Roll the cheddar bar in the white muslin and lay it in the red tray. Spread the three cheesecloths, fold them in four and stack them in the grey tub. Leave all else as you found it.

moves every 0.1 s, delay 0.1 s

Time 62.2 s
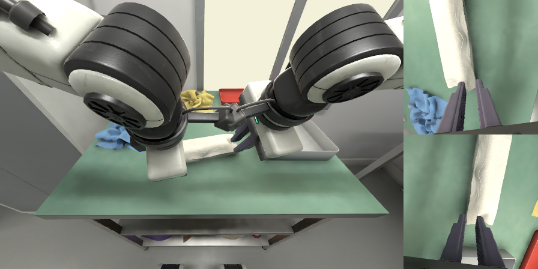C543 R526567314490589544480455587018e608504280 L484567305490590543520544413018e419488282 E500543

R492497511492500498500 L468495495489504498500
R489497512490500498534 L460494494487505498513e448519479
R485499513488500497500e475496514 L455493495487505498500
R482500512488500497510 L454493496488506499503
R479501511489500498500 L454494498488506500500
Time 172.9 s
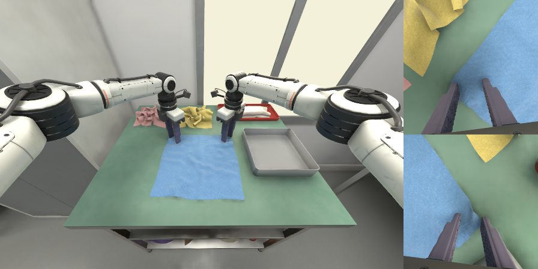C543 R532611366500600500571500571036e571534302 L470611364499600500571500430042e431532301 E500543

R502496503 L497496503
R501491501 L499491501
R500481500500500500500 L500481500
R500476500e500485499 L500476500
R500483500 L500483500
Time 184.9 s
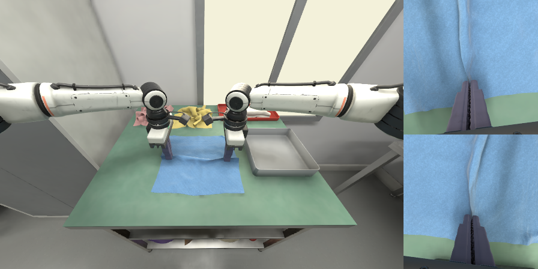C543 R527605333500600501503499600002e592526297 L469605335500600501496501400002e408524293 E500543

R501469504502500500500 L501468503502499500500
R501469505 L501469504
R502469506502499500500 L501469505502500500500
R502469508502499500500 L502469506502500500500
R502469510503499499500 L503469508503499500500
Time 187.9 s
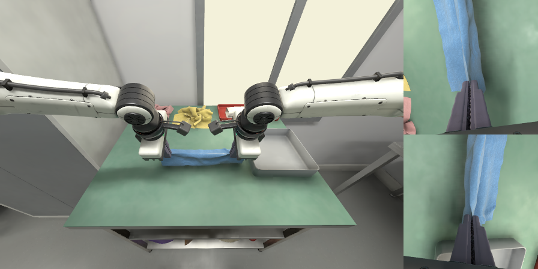C543 R531596327500595532500468595002e603518290 L471596327500594533500533406002e401515287 E500543

R500520480506500500500 L500521480506500500500
R500519479506500500500 L500520479506500500500
R500517477506500500500 L500517477506501500500
R500515476506499500500 L499514476506500500500
R500510479505500499500 L500511479505500500500
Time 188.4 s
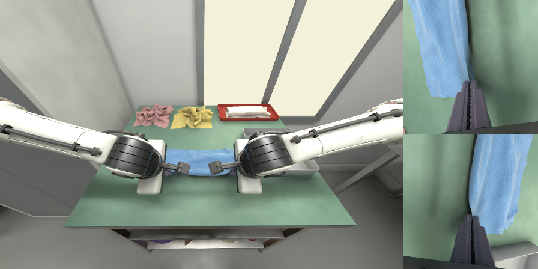C543 R530607314500589545500455589002e602525291 L471607314500589545500545411002e401522289 E500543

R500507484503500499500 L500507485503500500500
R500503492 L500504492
R501502498500500500500 L500501497
hold
R500500500
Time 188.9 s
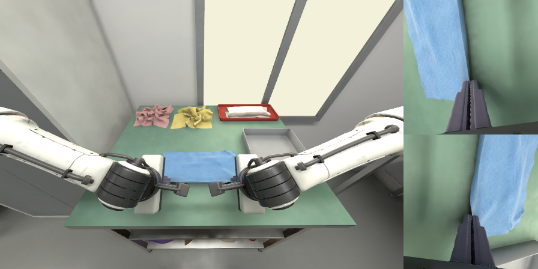C543 R531609309500588548500452588002e600527293 L471609309500588548500548412002e402524290 E500543

hold
R500500500501500500514 L500500500501500500514
R500500500
R500499500 L500500500
L500499500
R500499499 L500498500500500500514
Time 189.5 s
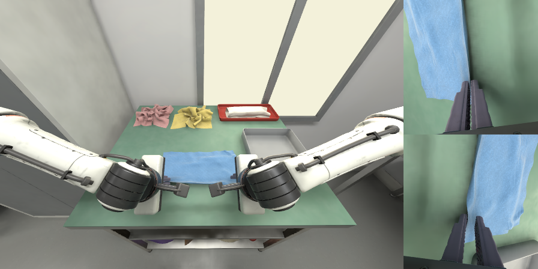C543 R531608309500588548500452588016e600527293 L471609309500588548500548412016e402524290 E500543

R500497497e499494500 L500497498
R500494495499500500500 L499494495
R500488492497500500500 L499488491497500500500e498487496
R500481490494500500503 L500481489494500500500
R500474493491500500500 L501474494491500501500
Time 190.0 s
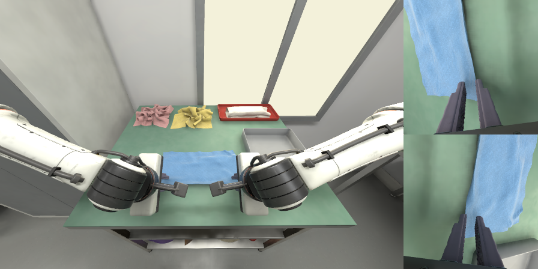C543 R531603306500590544500456590016e601522291 L471603306500590545500545410018e401519288 E500543

R500472498489500500500 L500472498489500501500
R499481500492500500500 L501481500492500500500
hold
L500500500
hold
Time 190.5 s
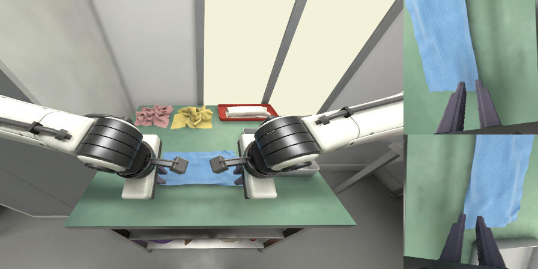C543 R530595305500594534500466594019e604517289 L472595305499594535500535406018e399514285 E500543

hold
hold
R499500501500502501500 L496500502499500500500
R497499503499505501503 L492498504498500500503
R494498505498508502500 L488497506497500500500
R492498507497510503505 L484496508497500500506
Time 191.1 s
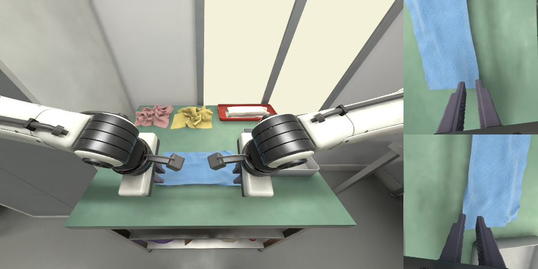C543 R529595306501594533505467594019e603517289 L469595306499594533500533406018e397514284 E500543

R490498508497513503500 L480495510496500500500
R489498509497514503504 L478494511495500500500
R489498509497515504500 L476494511495500500500
R490499509496515504500 L476494511495500500505
R489499508496515504500 L477494511495499500500
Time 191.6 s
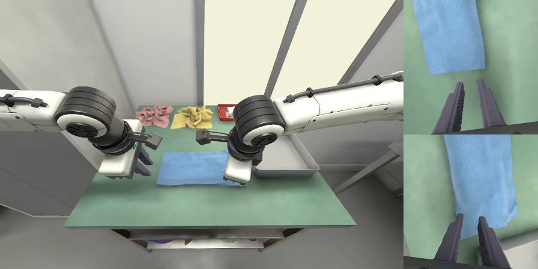C543 R523594311502597526533475591026e596518293 L456591312500597523500523403029e385517274 E500543

R489499508497515504505 L477495512494499500500e491500489
R490500508497514504500 L477495512495500500500
R490500508497514504503e490500504 L477494511495500501504
R489500507496515504500e490499504 L479494510495500501500
R490500507496515504500 L482495509496500500500
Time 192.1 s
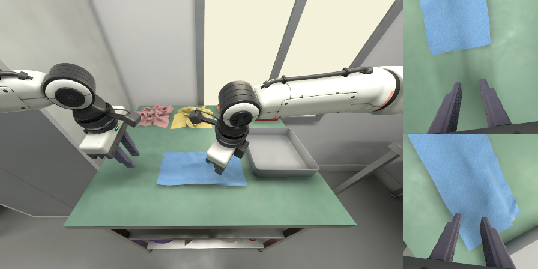C543 R518593315502598519557483581034e592519295 L445589318500599514500514401033e381517269 E500543

R490500507497515504500 L487497506
R490500507498515503503 L491498504499500500500
R490501506497515502500 L495499502499500501500
R489502507497515501500 L498500501
R489502508498515501500
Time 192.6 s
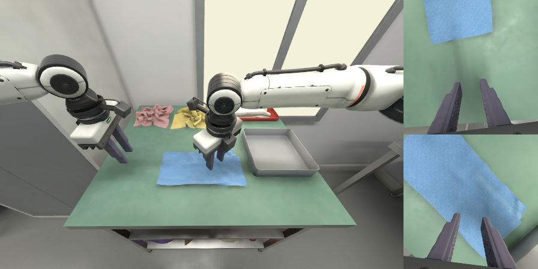C543 R513594319501599512578491562037e586520298 L440587320500599510500510401033e380518268 E500543

R489503507498515501500
R489504507498515502500
R488506507498515502503
R489507507497515501500
R490507506497515501500e486502503
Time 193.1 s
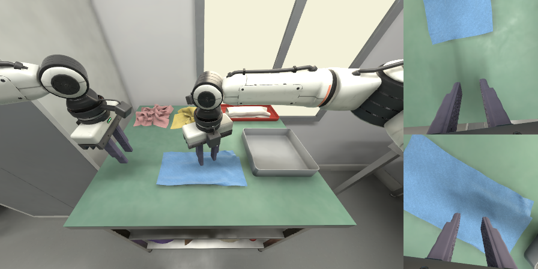C543 R506597323502600506594496534037e577523301 L440588320499599510500510401033e380518268 E500543

R491508505498516501500
R492509505498516502500
R494511503498515502500
R495513502498514501500
R497514502498512501500
